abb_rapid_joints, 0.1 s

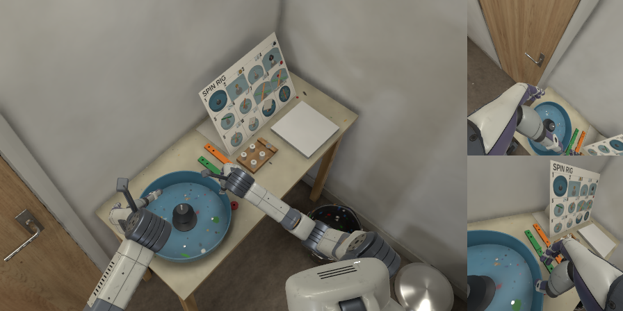R joints 23 15 -13 104 -5 -98 71, 589 -254 130, 17 23 -96, 57 -82 -9, 36, tips 15 19 124, 24 70 125, 6 70 125, -10 40 66, -21 39 59. L joints 113 36 -86 108 -103 83 -30, 577 52 492, 38 -68 -63, -56 -71 42, 96, tips 15 12 123, 21 -106 124, 4 -106 125, -13 -107 122, -28 -104 102. Torso joints 767. Camera 88 241 1470, 35 -39 -85, -74 -67 0
T_ROB_R: MoveAbsJ [22.6,14.6,-13.2,103.8,-5.0,-97.5,70.7], vmax, fine, tool0;
T_ROB_R: g_MoveTo 36.2;
T_ROB_R: Set_thumb [15.0,18.6,124.2];
T_ROB_R: Set_index [23.6,69.5,125.4];
T_ROB_R: Set_middle [6.0,70.0,125.3];
T_ROB_R: Set_ring [-10.0,40.2,66.0];
T_ROB_R: Set_little [-21.4,38.9,59.4];
T_ROB_L: MoveAbsJ [113.2,35.9,-85.6,107.6,-102.7,82.8,-30.0], vmax, fine, tool0;
T_ROB_L: g_MoveTo 96.0;
T_ROB_L: Set_thumb [15.0,12.0,123.1];
T_ROB_L: Set_index [21.1,-105.6,124.2];
T_ROB_L: Set_middle [4.0,-106.2,125.3];
T_ROB_L: Set_ring [-12.6,-106.9,121.5];
T_ROB_L: Set_little [-28.2,-104.4,102.2];
Set_torso [766.5];

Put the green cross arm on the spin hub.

T_ROB_R: MoveAbsJ [24.4,15.0,-14.1,99.4,-9.7,-101.8,75.6], vmax, fine, tool0;
T_ROB_R: g_MoveTo 26.4;
T_ROB_R: Set_thumb [16.0,28.6,123.2];
T_ROB_R: Set_index [23.6,65.5,124.4];
T_ROB_R: Set_middle [6.0,66.0,124.3];
T_ROB_R: Set_ring [-10.0,40.2,64.0];
T_ROB_R: Set_little [-20.9,39.0,59.1];
